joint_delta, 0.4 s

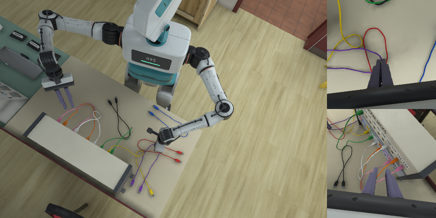R joints 111 88 -93 118 100 -75 -1, 445 -344 1029, 42 28 -87, 55 -84 0, 24. L joints 92 36 -110 95 94 -66 -35, 477 146 814, 0 -10 -99, -100 4 -1, 3. Torso joints 337. Base. Camera 786 82 2099, -39 4 -92, -22 97 13

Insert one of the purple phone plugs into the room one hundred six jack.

R502499502500501497501500 L537628461683455508558497 T498 B500500500
